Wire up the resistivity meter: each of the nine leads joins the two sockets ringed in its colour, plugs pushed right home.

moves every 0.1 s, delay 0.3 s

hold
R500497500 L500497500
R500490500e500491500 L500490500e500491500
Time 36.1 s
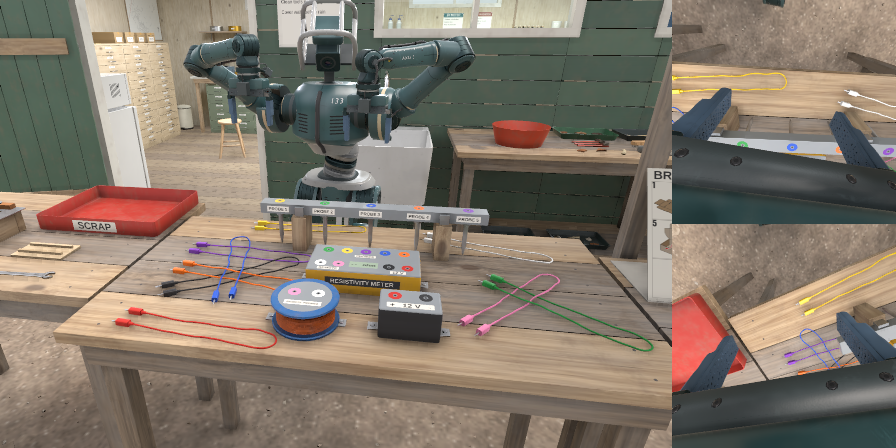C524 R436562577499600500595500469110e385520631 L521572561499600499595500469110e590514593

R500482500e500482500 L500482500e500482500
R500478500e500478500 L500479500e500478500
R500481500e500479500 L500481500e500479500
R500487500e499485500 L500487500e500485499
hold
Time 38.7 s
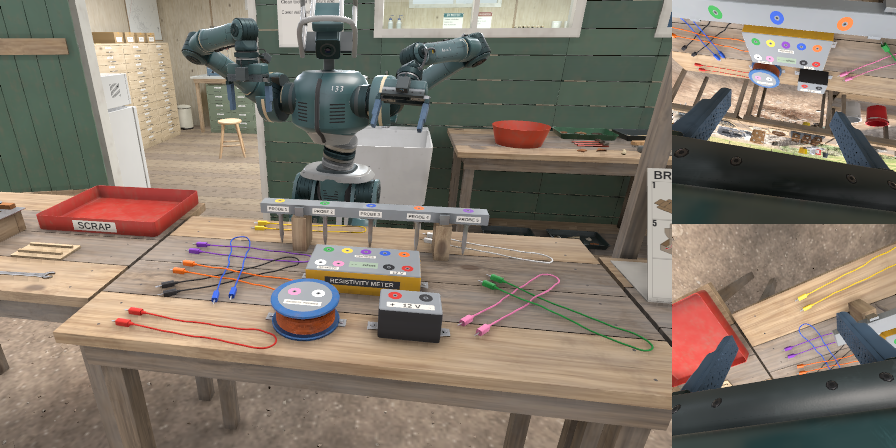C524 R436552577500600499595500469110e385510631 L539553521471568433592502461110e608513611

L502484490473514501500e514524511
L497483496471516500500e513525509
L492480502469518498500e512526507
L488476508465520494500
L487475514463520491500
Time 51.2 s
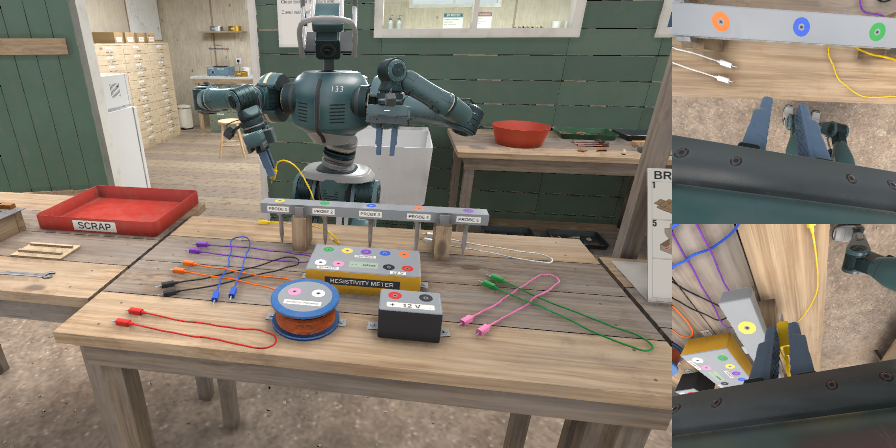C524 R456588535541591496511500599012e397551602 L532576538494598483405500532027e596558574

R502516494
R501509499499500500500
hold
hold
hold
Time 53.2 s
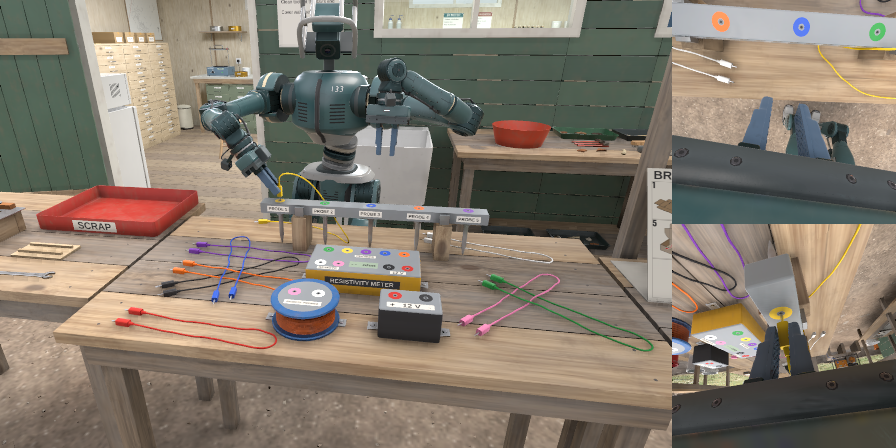C524 R461598524560580491515501599012e401560600 L532576538494598483405500532027e596558574

R501510500
R501509500
R501511500
R501513500
R501514500
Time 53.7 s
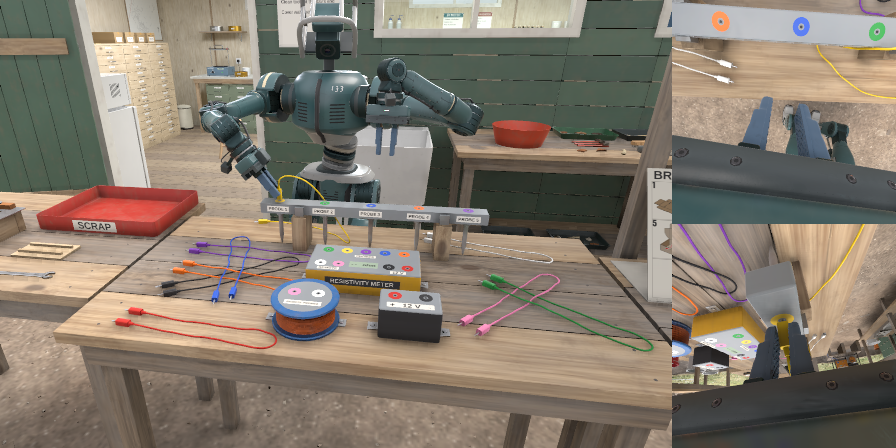C524 R461600524560579490515501599012e401562600 L532576538494598483405500532027e596558574

R501514500
hold
hold
hold
R501505500
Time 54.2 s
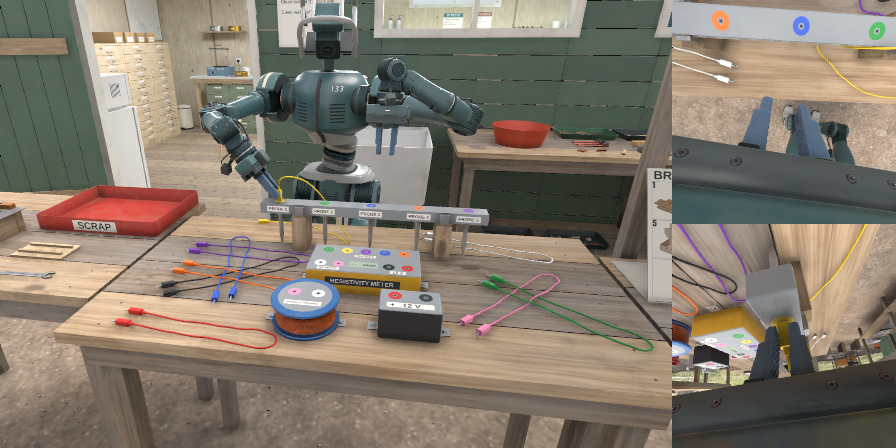C524 R461601524560579490515501599012e401562600 L532576538494598483405500532027e596558574

R501500500
R501499500
hold
hold
hold
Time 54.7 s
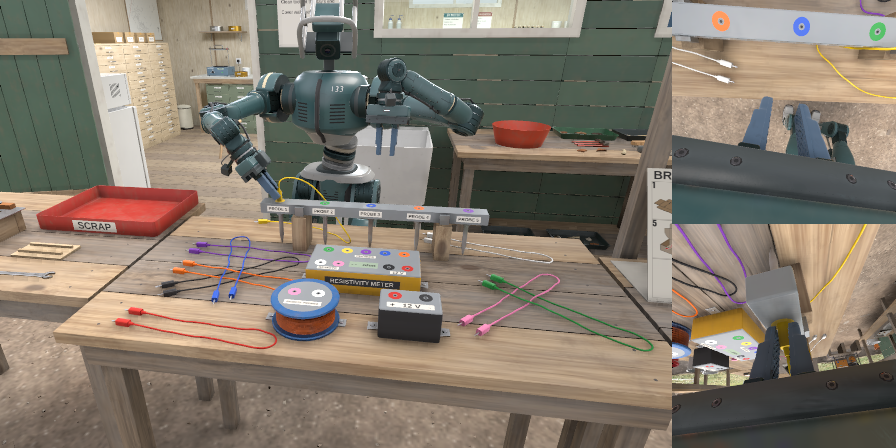C524 R461601524560580491515500599012e401562600 L532576537494598483405500532027e596558574

R501499500500500499514
hold
hold
hold
hold
hold
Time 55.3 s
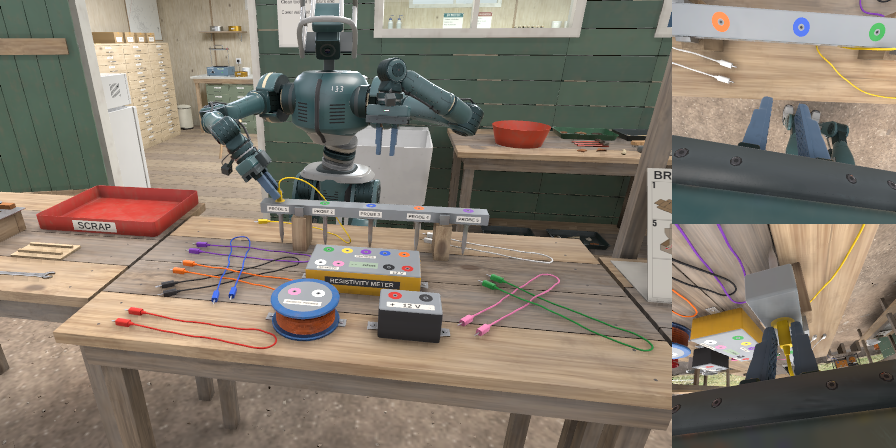C524 R461601524560580491515500599025e401562600 L532576538494598483405500532027e596558574

R497493501 L494504502500500500506e499497499
R493483502500500501500 L486509504e497494497
R485469504501500503500 L473515507497504501500e494492495
R477461509501499505500 L462521510494509502500e491500492
R466460516501499508500 L455524511491515504500e486506490
R457467523502499511500 L452525511489518506500
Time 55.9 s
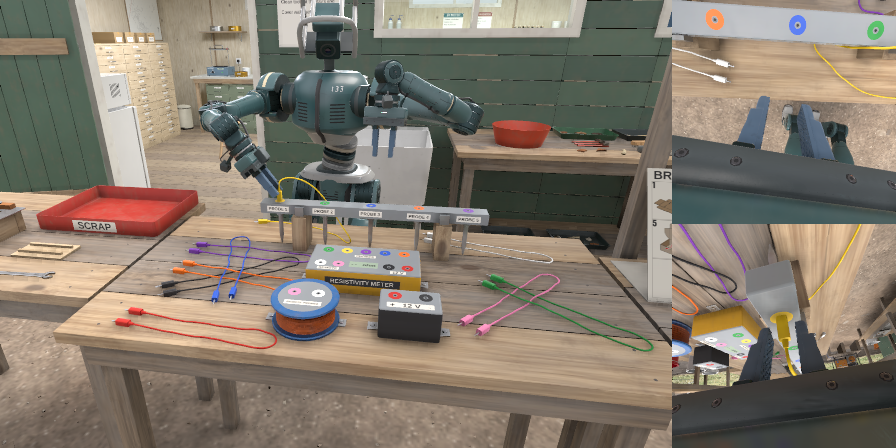C524 R459596524559580491515500599026e400558600 L528579539494598483405500532033e595556572

R450475528502499513500 L451525511488521509500
R447485532503498514500 L451525511487523511500e492524497
R446490533503498515500 L452523511487524512500
R445493534503498517500 L453523512488524513500
R444496535502499518500 L453523512489524514500
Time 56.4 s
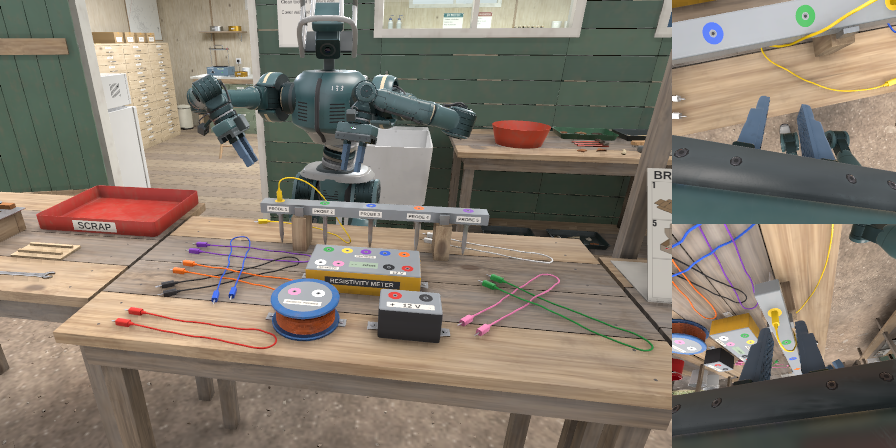C524 R437578535543590494513501599026e387545610 L503592544476592469420500560033e588564568

R444498535502499517500 L452523513490524515500
R445499534503498517500 L452523513492523515500
R445499534503498517500 L453524513494523515500
R445499535502498516500 L453527514495521515500
R444500535502498514500 L454529514496518513500e479525500
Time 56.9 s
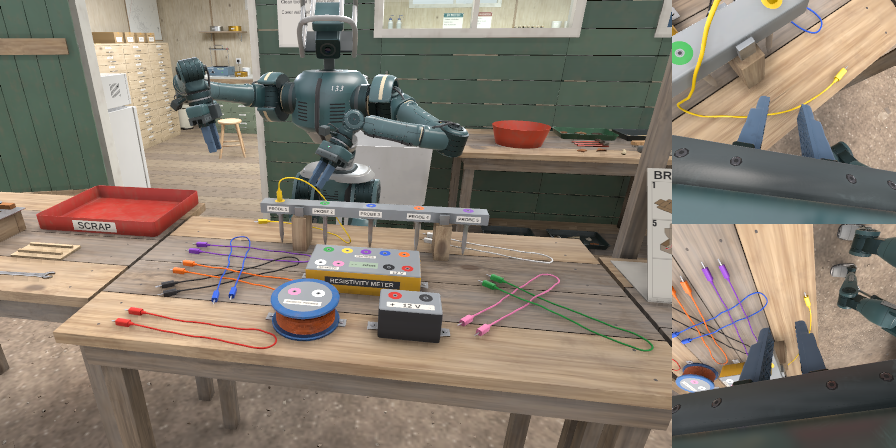C524 R407575554514599498511501599026e374540625 L477604551441575470454500589033e583577569

R445500535502499513500 L460530511498512509500e477521498
R447500534501499511500 L469528506499506505500
R453500531501499507500 L481522503499503503500
R462500525501500503500 L491516501500501501500
R474500517 L498508499
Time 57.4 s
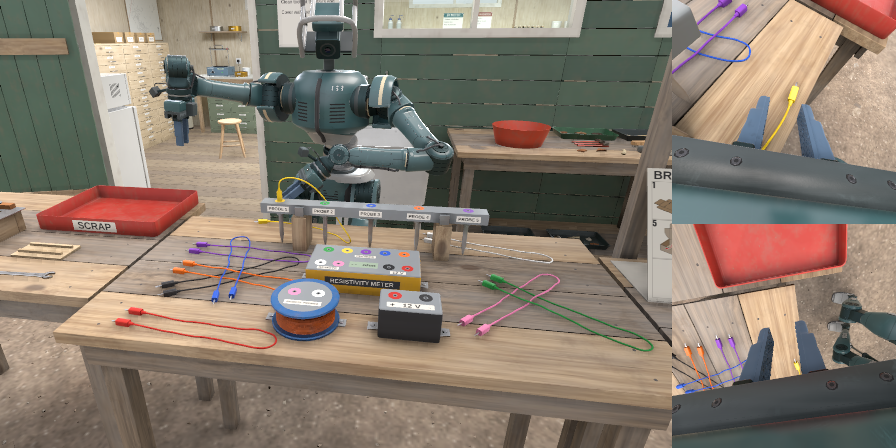C524 R378575572487599501508500600026e364540644 L454619558420559487484500599033e572590569

R484500510500500501500
R492500505
L500500500
hold
hold
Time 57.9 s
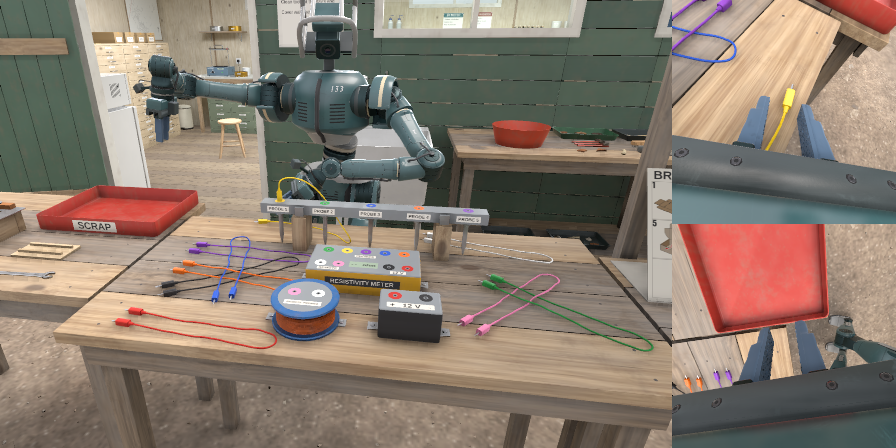C524 R362575583483598502508500600026e361542654 L450624559419557488486500599033e570592570

hold
L494504502
L488508504
L483512503
L481513502
L483512501
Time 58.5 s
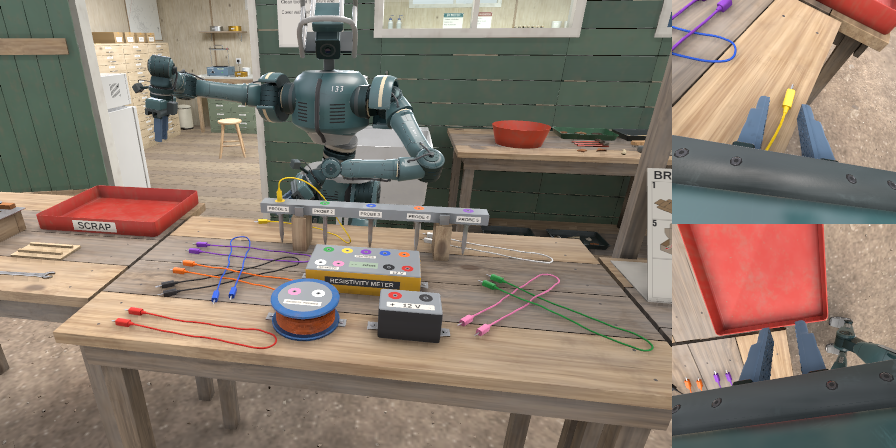C524 R362575583483598502508500600026e361542654 L449625559419557488485500599033e568594570

L488510500
L493509499499500500500
L496509499
L498508500
L499507500
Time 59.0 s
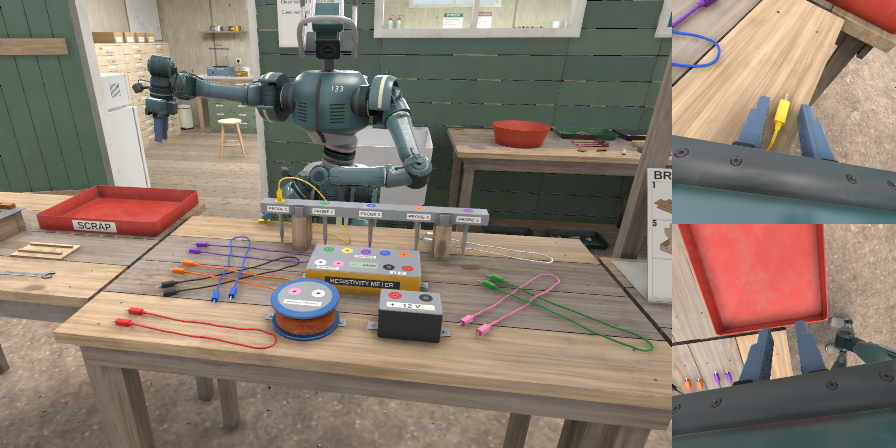C524 R362575583483598502508500600026e361542654 L440632560419557488485500599033e560599570

hold
L500502500
L500501500500500500468
hold
hold
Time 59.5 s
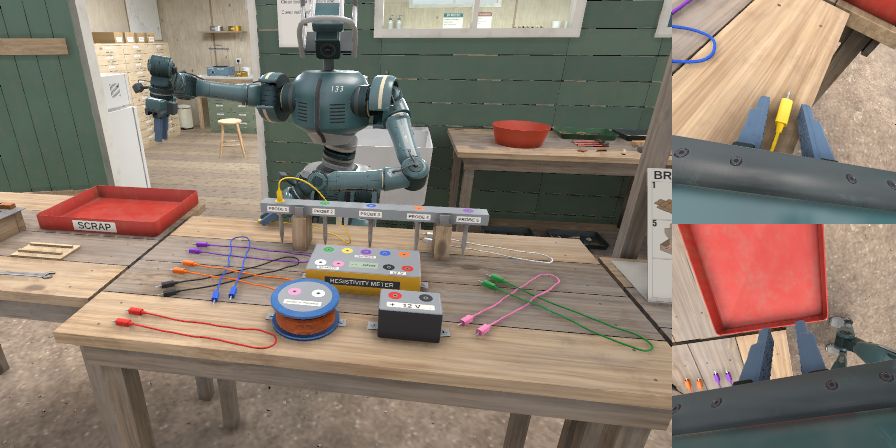C524 R362575583483598502508500600026e361542654 L439635560419557488486500599033e559600571

hold
hold
hold
hold
hold
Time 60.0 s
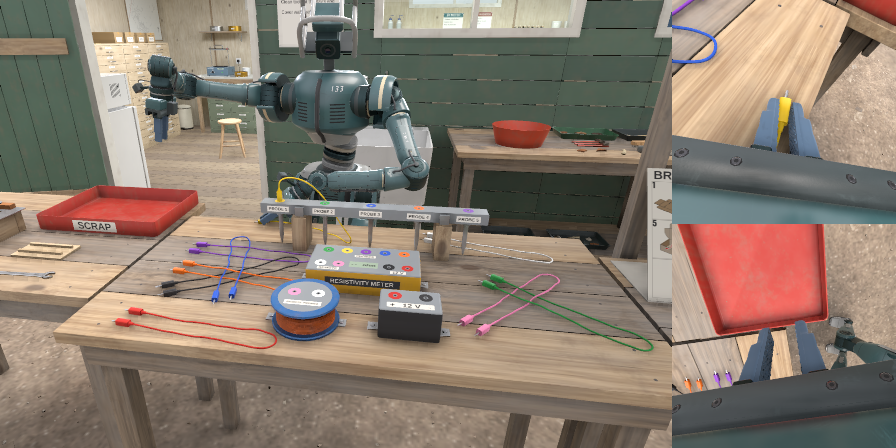C524 R362575583483598502508500600026e361542654 L440635560419557488485501599012e560600571

L500493500
L500483499e501490493
L503465496e503481488
L507451493e506474485
L512443486
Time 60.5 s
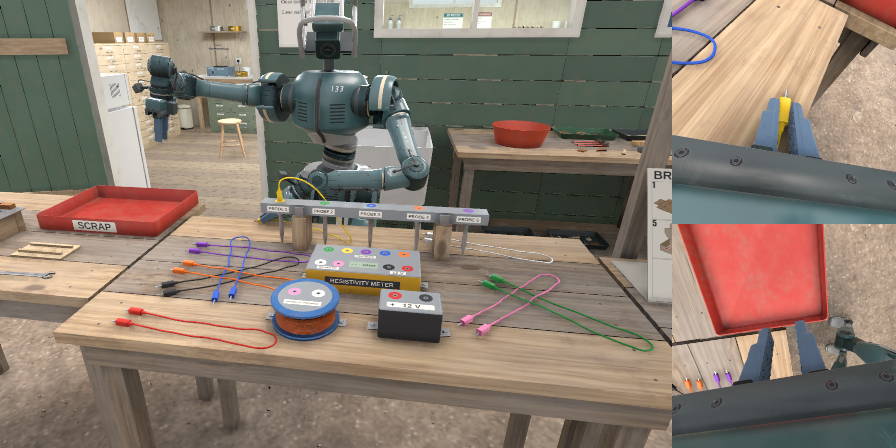C524 R362575583483598502508500600026e361542654 L440631560419557488485500599012e560598570

L515443481
L520445475
L525449471
L529454466
L531460462
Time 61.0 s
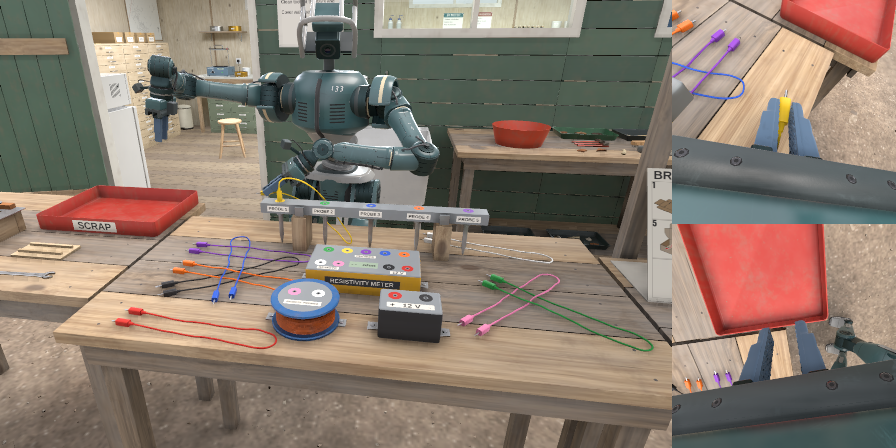C524 R362575583483598502508500600026e361542654 L447603551419557488485500599012e566582563

L534467459
L536472456501498499500
L535481457502488494500
L533489460503477489500
L530496465505469485500
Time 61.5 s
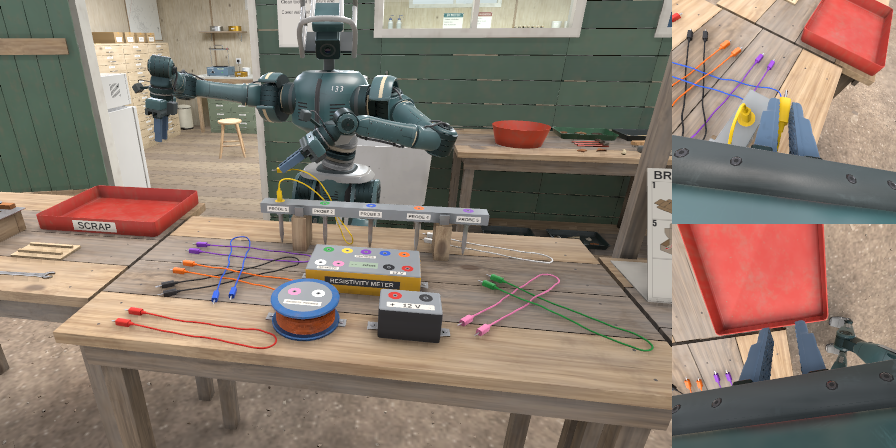C524 R362575583483598502508500600026e361542654 L464582531419558487484500599012e577570563

L528499469508466484500
L525502473510464485500
L524504477511464486500
L523504480513464487500e474480489
L522505481516463489500
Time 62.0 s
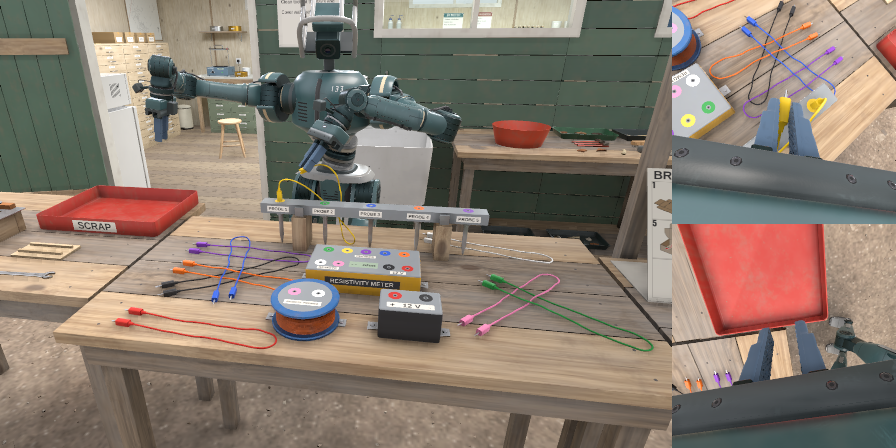C524 R362575583483598502508500600026e361542654 L481580512451578460435499576012e575559561

L521506483517464492500
L520507485517464494500
L518508487518464496500
L516508488518464499500
L514509489518464502500
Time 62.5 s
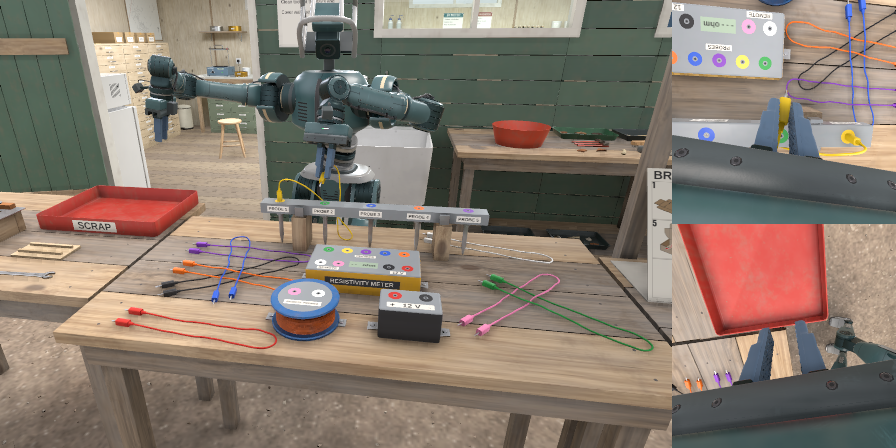C524 R362575583482598502508500600026e361542654 L492583503493594468402499519012e560551556

L514510488517464504500
L513511488516464506500
L511512488515465509500
L509514487514464511500
L509516487513464513500
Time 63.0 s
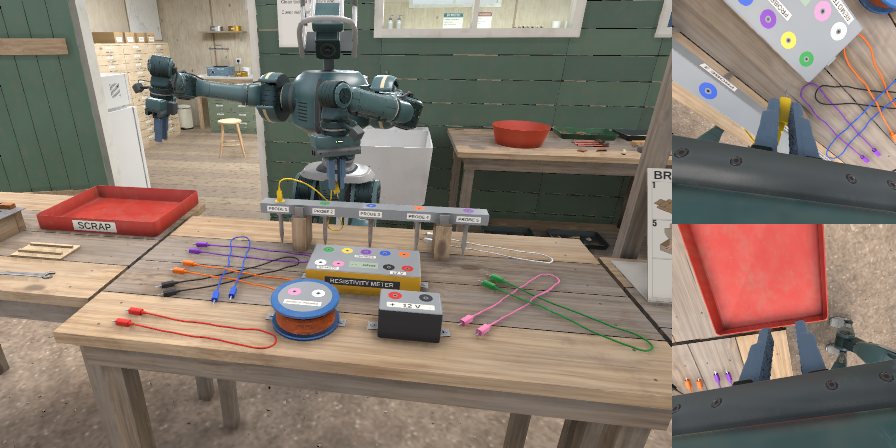C524 R362575583483598502508500600026e361542654 L500588496499600501412500452012e545550555

L508518486511464514500
L508519485509464516500
L506522484506464517500
L507525484504465517500
L506526487502469515500
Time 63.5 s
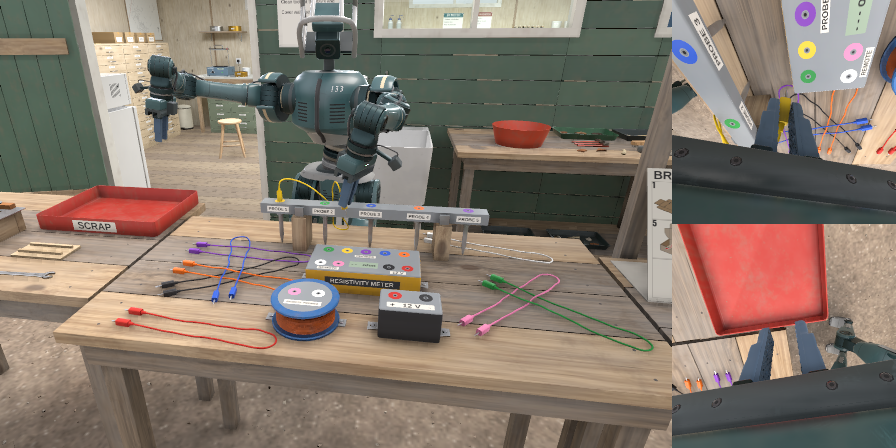C524 R362575583483598502508500600026e361542654 L504597490468594513461500408012e540553555

L504526490501475513500
L502521494500485508500
L501516497
L500508499500499501500
L500504500500500500500
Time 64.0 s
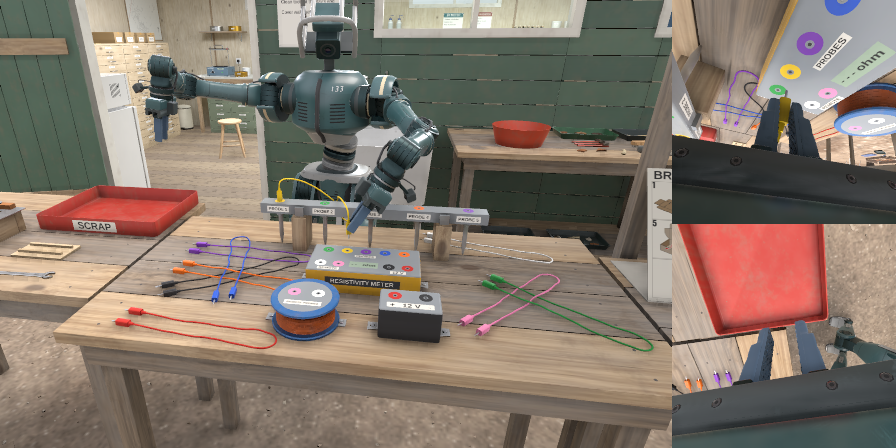C524 R362575583483598502508500600026e361542654 L507610483444582494510500401012e561569558

hold
hold
L499501500
L498503500
L498505501
L498505501
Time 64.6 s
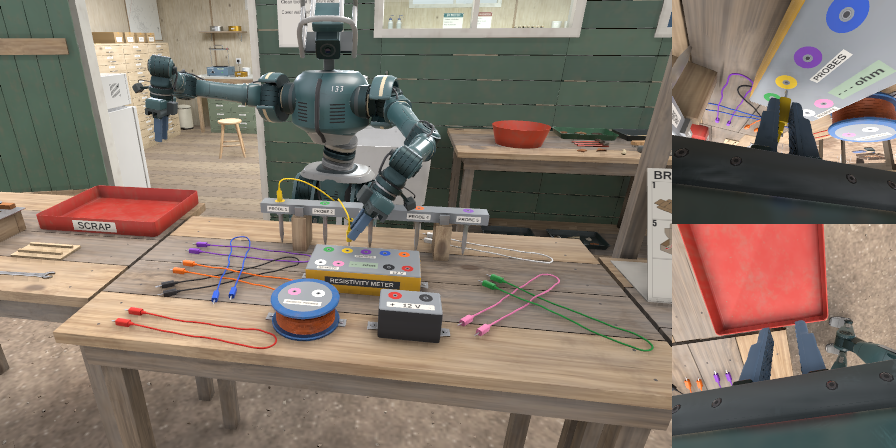C524 R362575583483598502508500600026e361542654 L507612483443582494511500401012e561571558

L499505500
L499506500
L500506500
L500506500
L500506500
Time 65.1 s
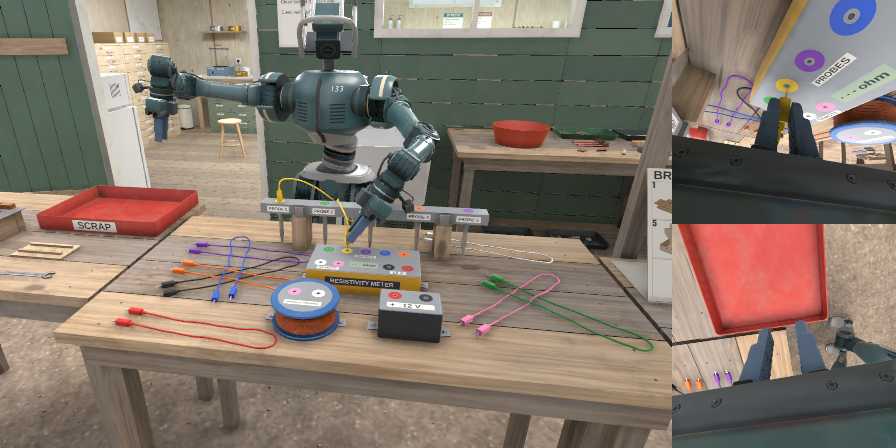C524 R362575583483598502508500600026e361542654 L506615483443582494511500401012e561572558

L500507500
L500507500
L500508500
L500508500
L500510500
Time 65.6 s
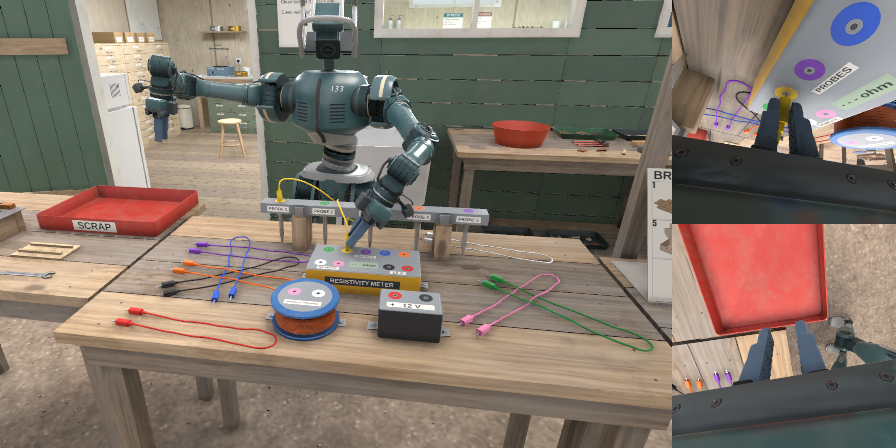C524 R362575583483598501508500600026e361542654 L506617483443582494511500401012e560573558

L500512500
L500514500
hold
hold
L500505500
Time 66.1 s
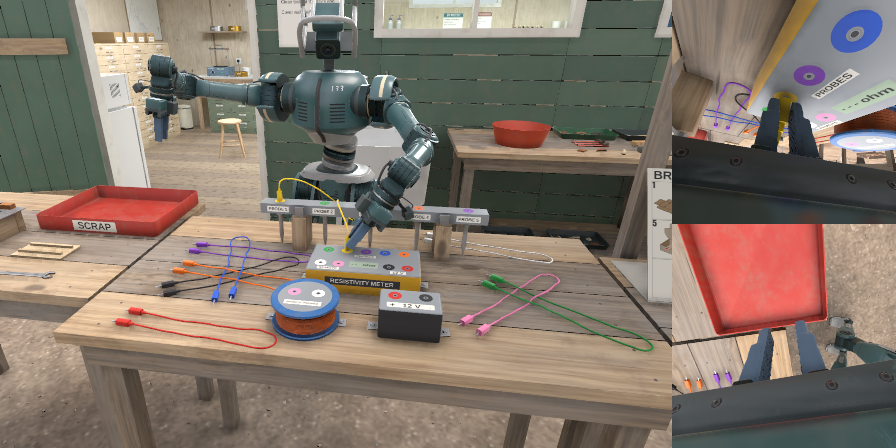C524 R362575583483598501508500600026e361542654 L506619483442581493511500401012e560574559

L500500500
L500499500
hold
hold
hold
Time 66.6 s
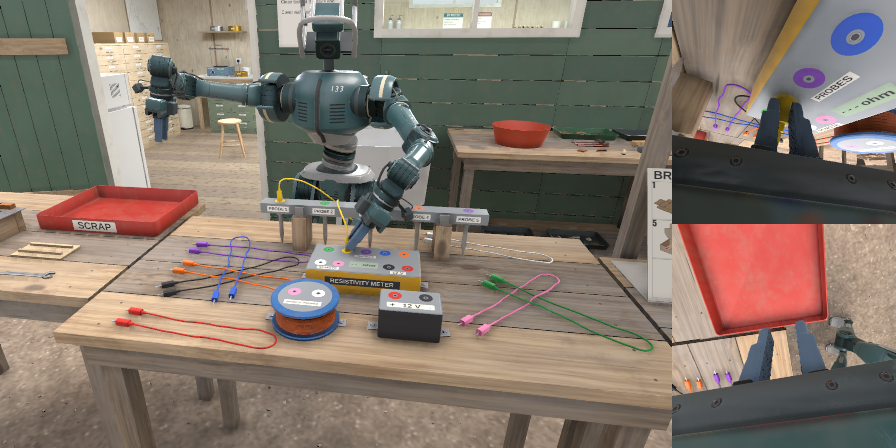C524 R362575583483598502508500600026e361542654 L506619483443582494511500401012e560573559

hold
L501498500
hold
hold
L500500500
hold
hold
hold
L500500500500500500514
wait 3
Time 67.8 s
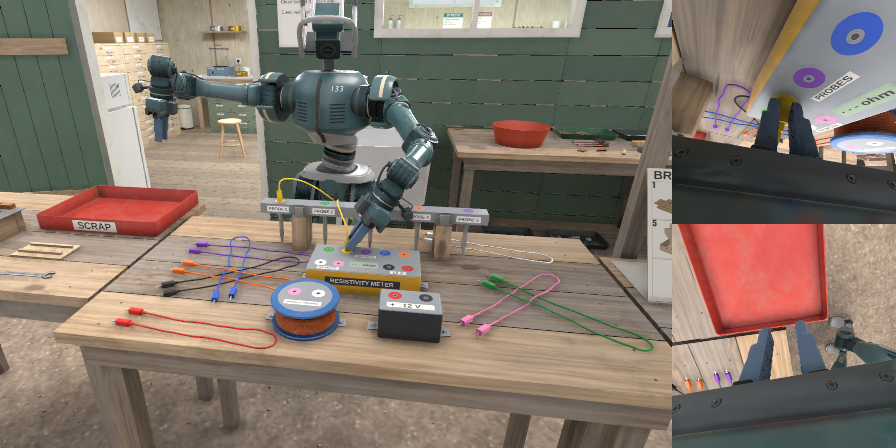C524 R362575583483598502508500600026e361542654 L506619483443582494511500401015e560573559

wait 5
L500501500
hold
hold
hold
L502492501
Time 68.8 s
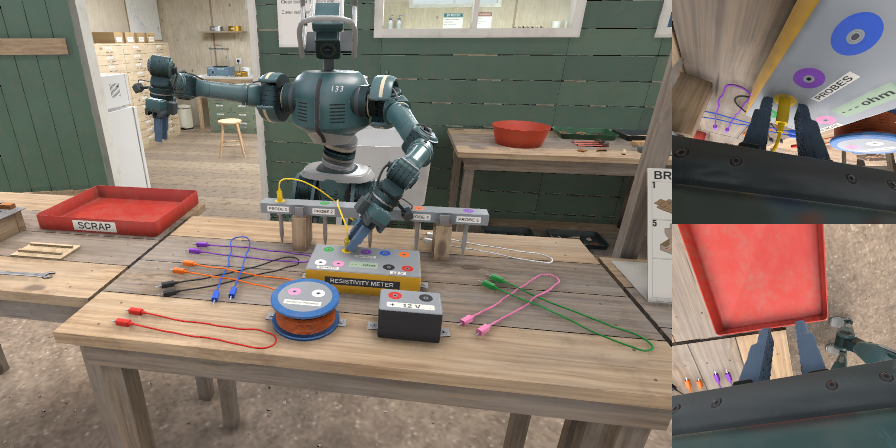C524 R362575583483598502508500600026e361542654 L506619483443582494511500401026e560573559

L506481502500501500500
L512467506500506498500
L517458513500514496500
L522457522500523494500
L526463531499529492500
L528471536498533491500
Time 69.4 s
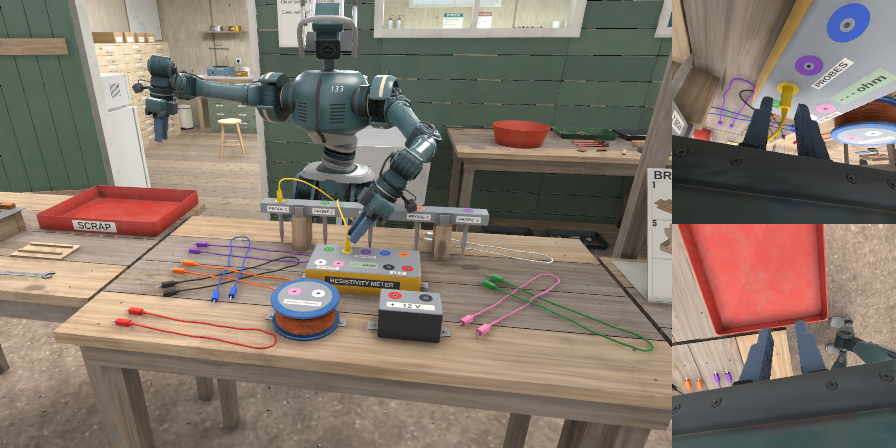C524 R362575583483598502508500600026e361542654 L510609485445583497505500400026e564568558

L528477538497535491500
L528482539496537491500
L527486538495537491500e526484509
L527488537493537492500e532477512
Re500500500 L526490536493537493500e533476516
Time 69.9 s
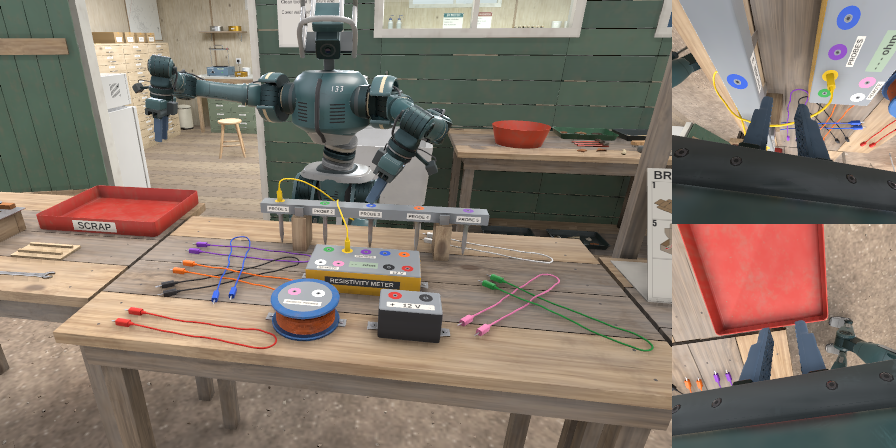C524 R362575583483598502508500600026e361542654 L524592502464591520450499413026e573560560

L525492536492538495500
L524493535492538496500
L524493533491538497500
L523493533490538499500
L522493533490537501500
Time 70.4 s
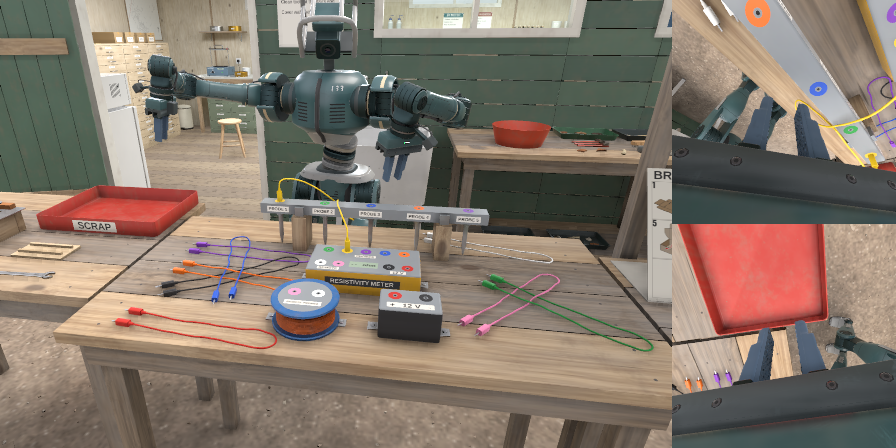C524 R362575583483598502508500600026e361542654 L538586522491597521407500464026e589551568

L522492534490537502500
L522493535491537503500
L522493537492536504500
L522493539492535505500
L522492542493534507500
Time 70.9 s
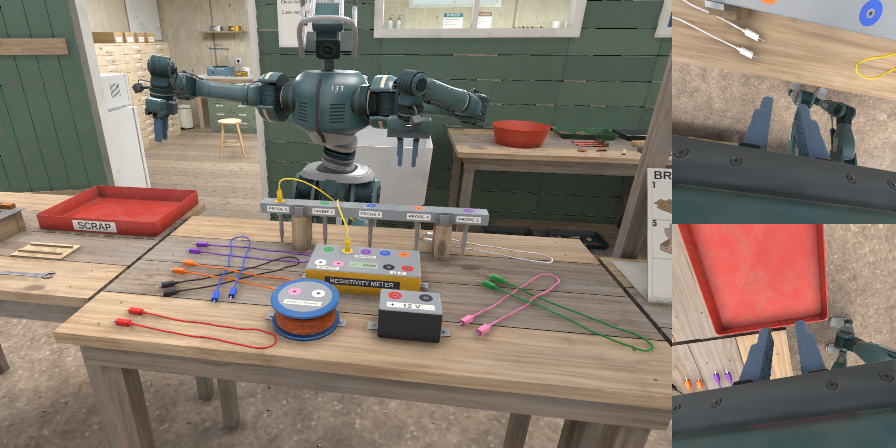C524 R362575583483598502508500600026e361542654 L550582540501600503406500533026e607551585

L524492545495533507500
L525492547496529507500e521506566
L524492544497520505500e513509561
L521493539499510503500e506510550
L516495528e503505536
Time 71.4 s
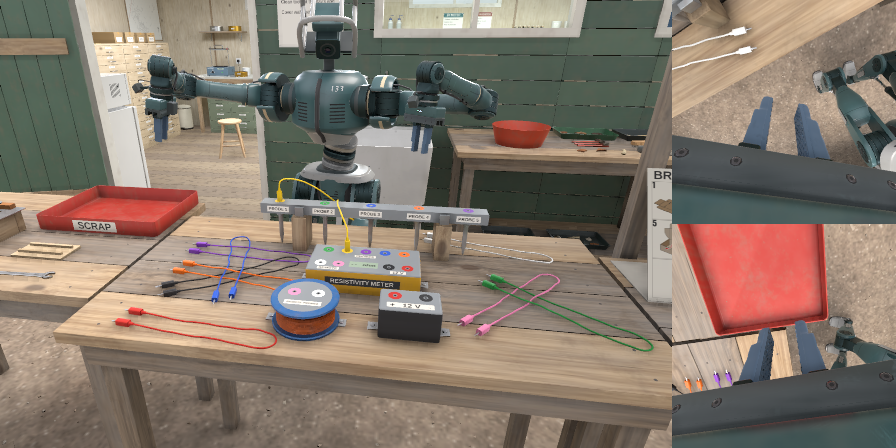C524 R362575583483598502508500600026e361543654 L562578562489599492444501583026e621553617

L510498517e501498524
L505499508
hold
hold
hold
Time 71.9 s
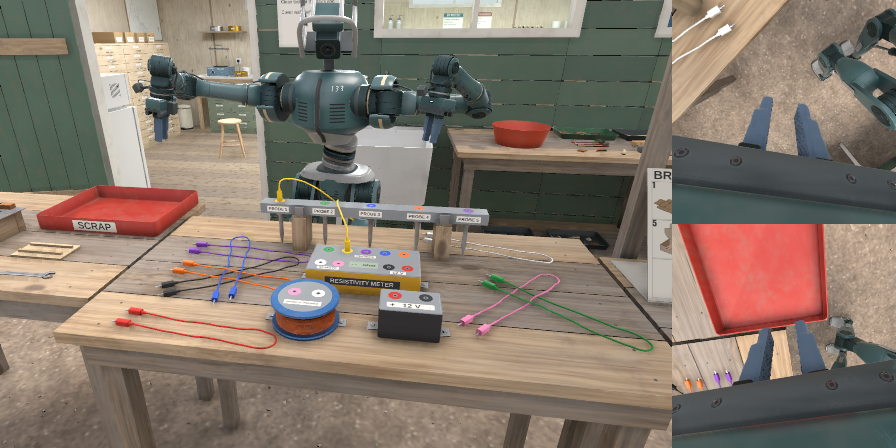C524 R362575583483598502508500600026e361543654 L571576578485598492455501590026e623555635

hold
hold
B503503501
B509507503
B515513506
B521518509
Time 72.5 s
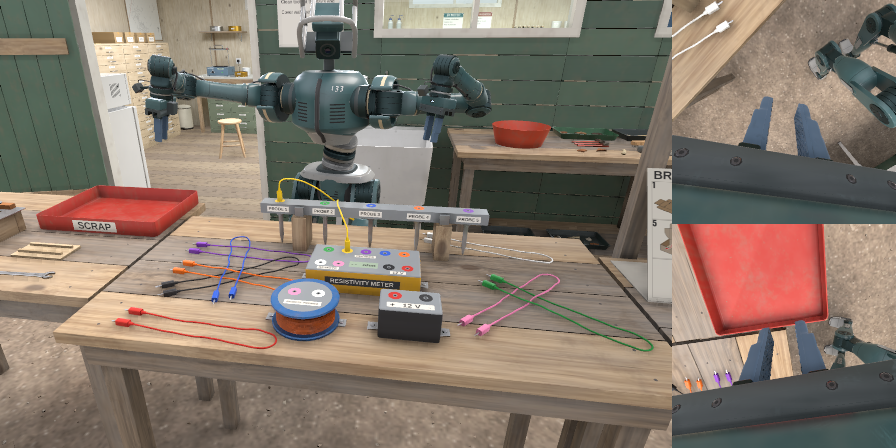C524 R362575583483598502508500600026e362543653 L571575578485598492455500589026e623555634

B526523511
B531527512
B536531514
B539533516
B541535517
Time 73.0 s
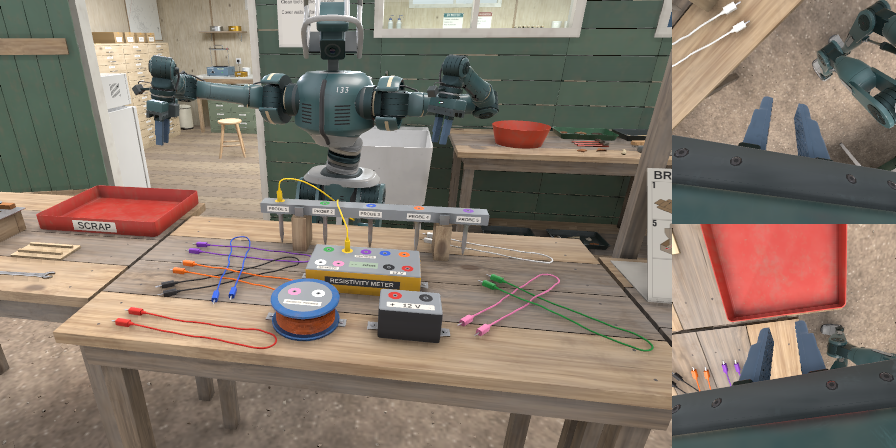C524 R369575566483598501505500600026e368543634 L579575568485598491453500588026e630555624

B542537517
B543538517
B543538517
B542537517
B539534516
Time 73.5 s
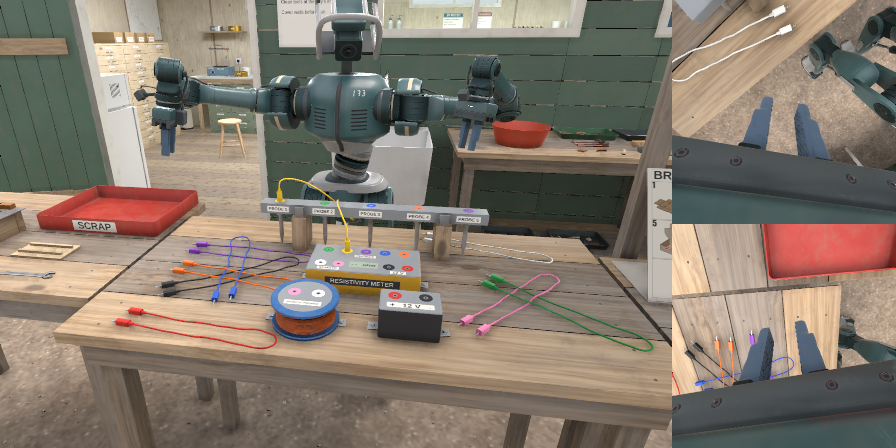C524 R387575532483598500499500600026e382543600 L596575547485598490447500585026e644555606

B536531515
B533528513
B528525511
B523521509
B518515508
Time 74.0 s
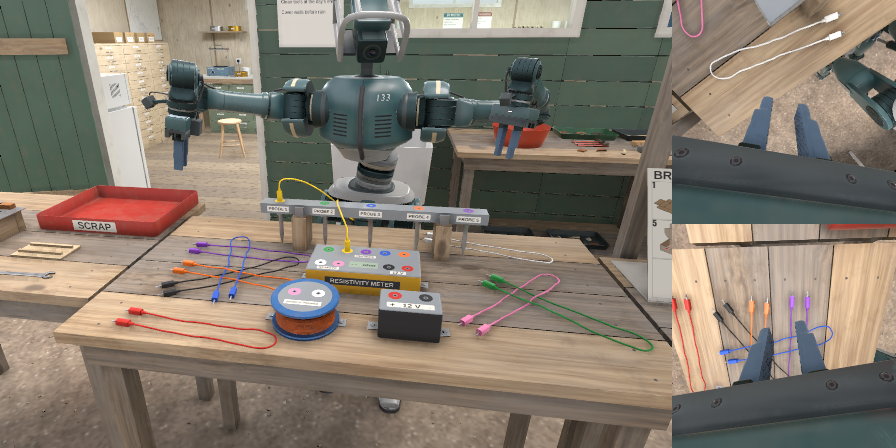C524 R406575500482598499493500600026e396543568 L614575527486598490442500582026e658555589

B512510505
B506505502
hold
hold
hold
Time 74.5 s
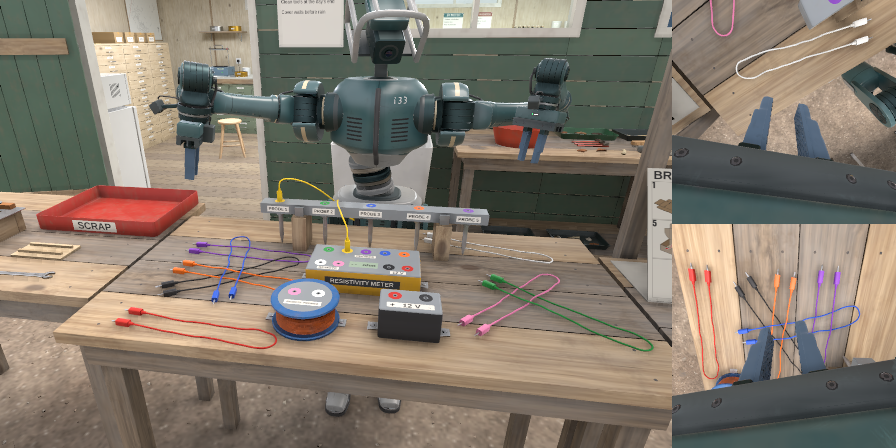C524 R416575485482598499490500600026e403543555 L623575518486598489440500580026e664555583

hold
hold
hold
R499505506500500500507
R499511513500501501500
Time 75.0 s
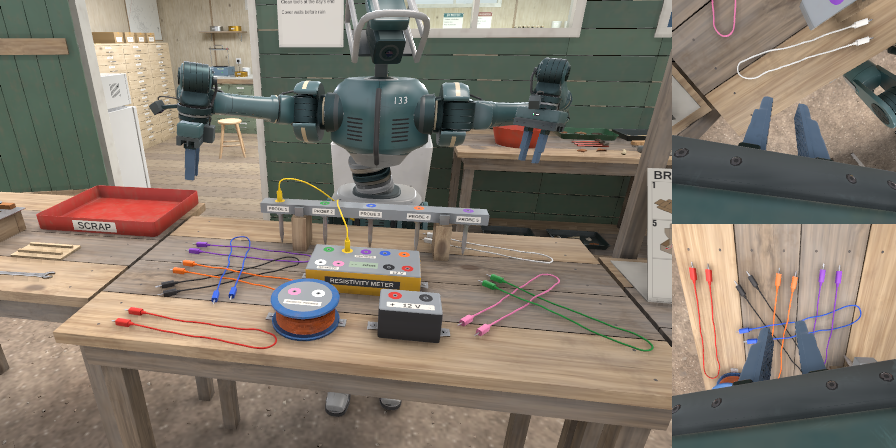C524 R416575485483598498490500600026e403543555 L623575518486598489440500580026e664555583

R497521525500504507500
R494530534500508514500
R493537537500512520500
R494541535501515524500
R496542529502516526500
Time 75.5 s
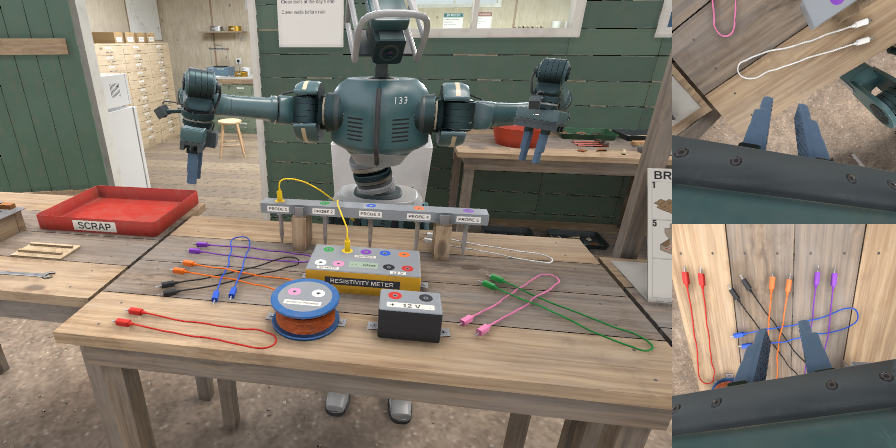C524 R415582493475597499494499600033e400546563 L623575518486598489440500580026e664555583

R498544524504516526500e507509476
R501548519506516525500e512504462
R502548516507515523500e518503454
R503545513505511518500e517508460
R503539510504507512500
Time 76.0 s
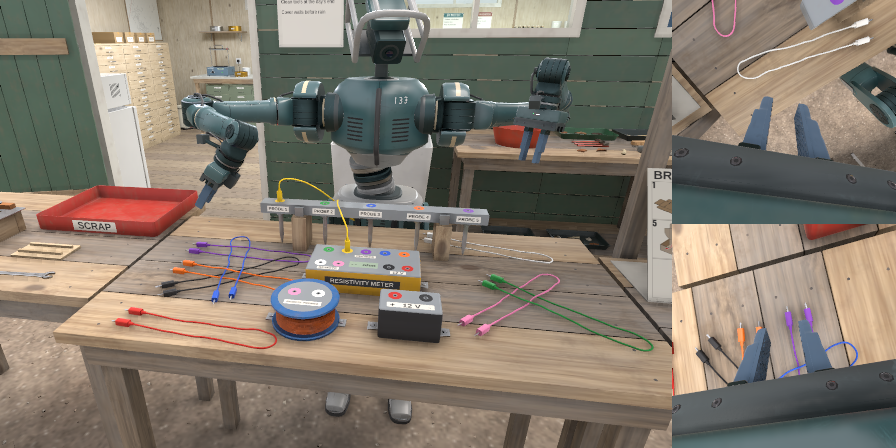C524 R413605509437576515522500597033e402552557 L623575518486598489440500580026e664554583

R503529507502504505500
R502518503
R501508501
hold
hold
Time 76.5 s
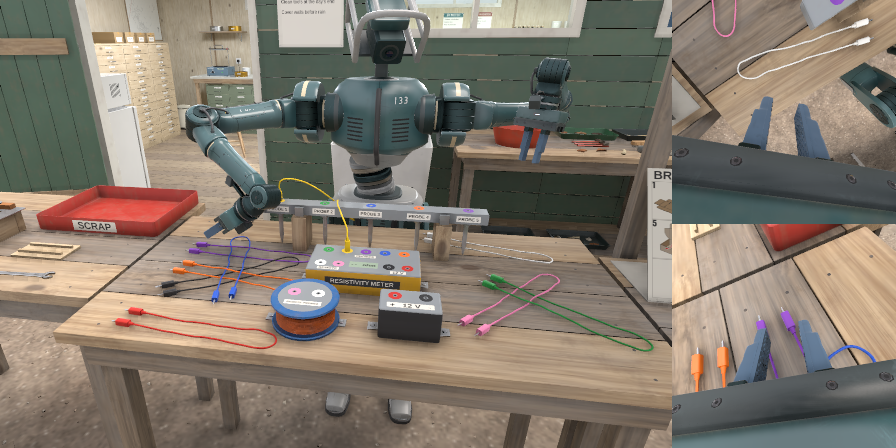C524 R414625514424557530537500593033e408557543 L623575518486598489440500580026e664555583

R495503502500500500496
R490505505
R484507508
R481508509
R483508507
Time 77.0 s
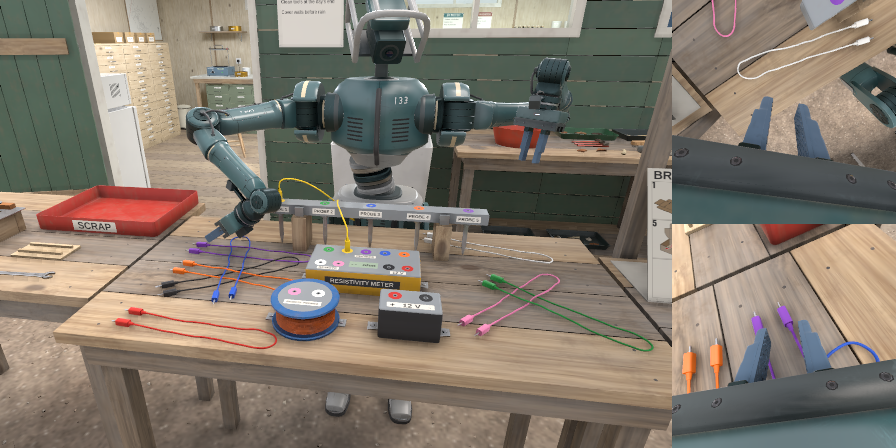C524 R413627515424557530537500593029e407558544 L623575518486598489440500580026e664555583

R488507505
R493508503
R496509502
R498508500
R499507500
